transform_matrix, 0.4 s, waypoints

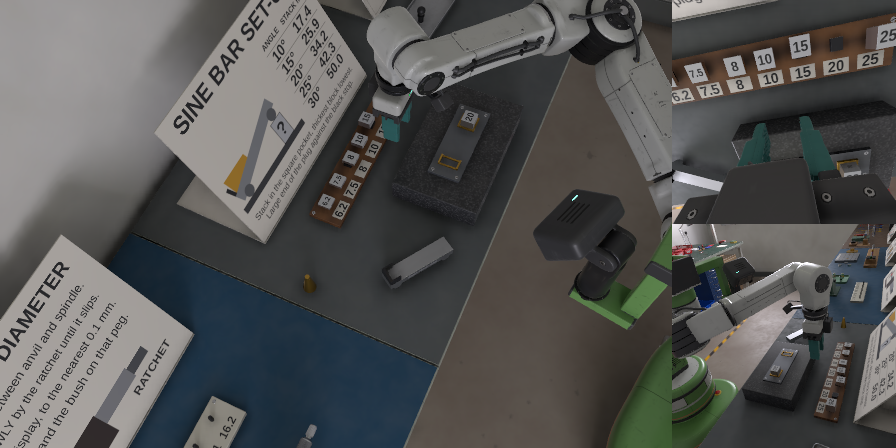R 865 71 100, 0 0 -100, 17 -98 0, 36. Camera 454 698 1175, 32 -33 -89, -81 -58 -7
matrix: 0.985 0.173 -0.004 0.865 0.173 -0.985 0.002 0.071 -0.003 -0.003 -1.000 0.100; gripper: 0.036

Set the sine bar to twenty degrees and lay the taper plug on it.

matrix: 0.986 0.165 -0.002 0.921 0.165 -0.986 0.002 0.132 -0.002 -0.002 -1.000 0.081
